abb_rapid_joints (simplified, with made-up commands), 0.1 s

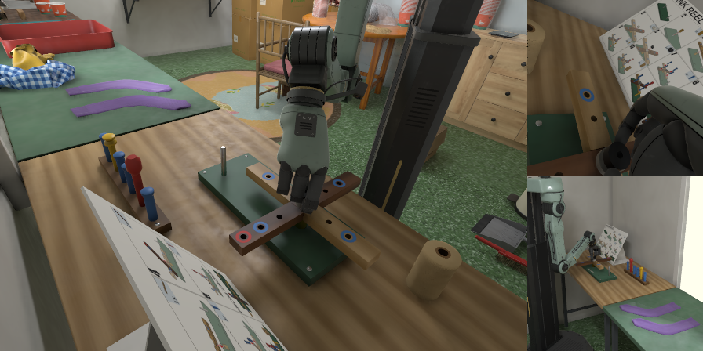R joints -84 -3 125 10 -87 -18, 77 437 89, 3 -1 -100, -23 97 -2, 18, tips 21 31 128, 25 82 131, 8 53 84, -14 50 75. Torso joints 667. Base. Camera 24 869 448, 23 -77 -59, -94 -32 5
MoveAbsJ [-83.6,-3.2,125.0,10.0,-86.9,-17.7], v10, fine, tool0;
g_MoveTo 17.9;
Set_thumb [21.3,30.9,128.5];
Set_index [25.0,82.3,130.5];
Set_middle [7.9,53.4,83.7];
Set_ring [-13.5,50.0,75.0];
Set_torso [667.2];
Set_base [0.0,0.0,0.0];

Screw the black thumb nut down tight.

g_MoveTo 13.7;
Set_thumb [6.3,33.8,128.5];
Set_index [39.0,77.3,130.5];
Set_middle [7.9,53.4,83.8];
Set_ring [-13.5,50.0,75.1];
Set_base [0.1,0.0,0.0];
